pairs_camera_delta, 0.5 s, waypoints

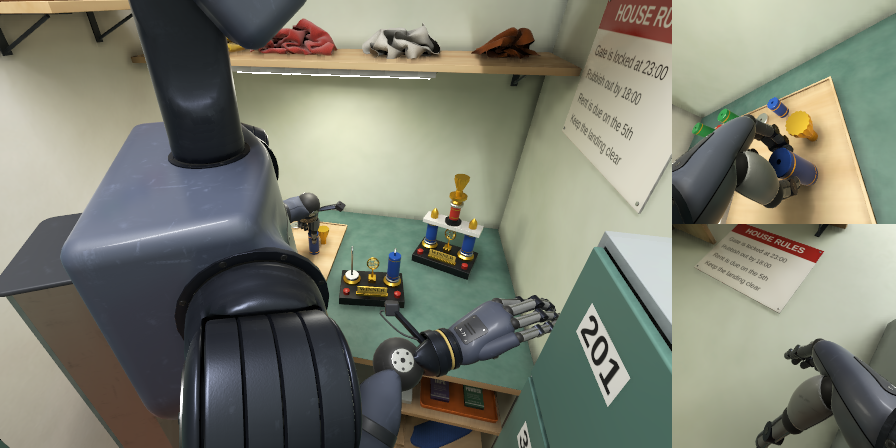R 299 175 570, 82 32 48, 51 -79 -35, 96, tips 15 -12 123, 21 106 124, 4 106 125, -13 107 122, -28 104 102. L -80 45 1237, 1 83 55, 13 55 -83, 29, tips 15 -24 124, 24 -68 125, 7 -69 125, -10 -40 62, -21 -39 56. Base. Camera 1602, -1 -83 -55

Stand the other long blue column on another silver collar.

R: position x=+0 y=+0 z=+0 thumb thumb_x=+0 thumb_y=+0 thumb_z=+0 index index_x=+0 index_y=+0 index_z=+0 middle middle_x=+0 middle_y=+0 middle_z=+0 ring ring_x=+0 ring_y=+0 ring_z=+0 little little_x=+0 little_y=+0 little_z=+0 | L: position x=+0 y=-32 z=-21 grip=-15 thumb thumb_x=+2 thumb_y=-14 thumb_z=-3 index index_x=-1 index_y=+8 index_z=-2 middle middle_x=+0 middle_y=+8 middle_z=-2 ring ring_x=+0 ring_y=-1 ring_z=-4 little little_x=+0 little_y=-1 little_z=-4 | base forward=+0 left=+0 turn_left=+0.0
